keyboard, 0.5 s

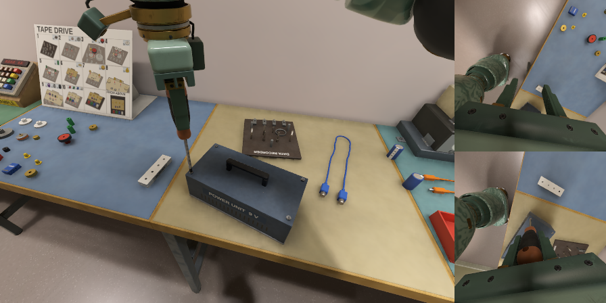R -79 181 283, -1 100 0, -29 0 96, 33. L -360 131 235, 0 100 0, 0 0 100, 50. Base. Head 0 43. Camera 1255, 0 68 73, 100 0 0

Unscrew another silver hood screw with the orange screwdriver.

R> d1 q53 x32
